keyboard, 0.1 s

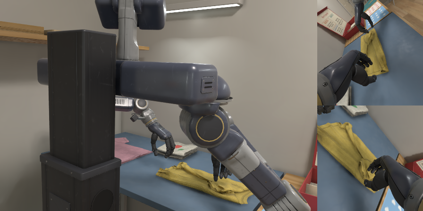R 235 408 953, -5 99 -12, 40 13 91, 30, tips 15 25 124, 21 70 125, 4 69 125, -12 70 121, -28 72 109. L 27 395 1140, 3 100 -1, -90 4 44, 36, tips 15 -21 124, 21 -72 126, 4 -72 125, -12 -73 122, -28 -75 110. Base. Camera 484, 1 16 99, 100 -4 0

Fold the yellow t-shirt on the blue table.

R> r2 w3 q1 L> a2 f1 s3 e2
